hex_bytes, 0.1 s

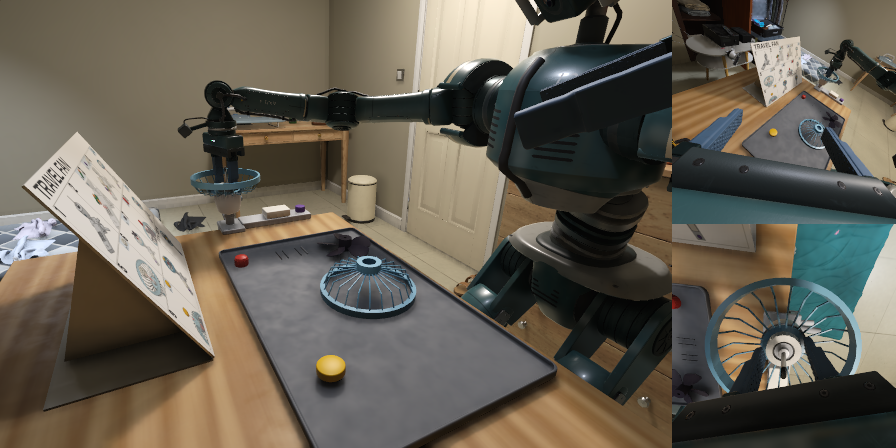R -269 241 898, 0 100 0, -73 0 69, 54. L 142 14 252, -74 44 52, 54 -9 84, 110. Base. Camera 362, 1 36 93, 100 -2 0

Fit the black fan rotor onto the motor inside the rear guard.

7FE8027788007FF7F399B800800800800800800000800800800
